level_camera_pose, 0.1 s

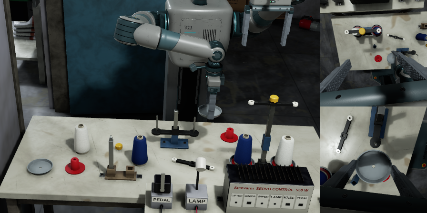R 242 992 1689, 1 100 0, 1 0 100, 96. L 386 631 1554, 0 100 0, -100 0 -9, 128. Base. Camera 1169, 2 50 86, 100 -4 0
R561748672501600500501500600096 L596658638500600500400500491128 B500500500

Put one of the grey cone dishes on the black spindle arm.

R548747672500600500501500600092
